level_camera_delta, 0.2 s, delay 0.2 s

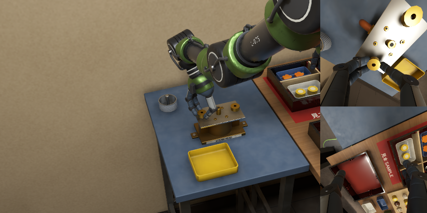R 399 770 1011, 0 100 0, 10 0 100, 126, tips 0 -75 146, 12 74 147, -12 74 147. L 36 867 1019, -3 100 1, 67 3 -74, 20, tips 0 21 144, 12 -17 146, -12 -15 146. Base. Camera 965, -7 63 77, 99 11 0

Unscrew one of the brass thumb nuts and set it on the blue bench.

R501500500 L503499501502382499485t500487495i500511496m500511496 B500500500
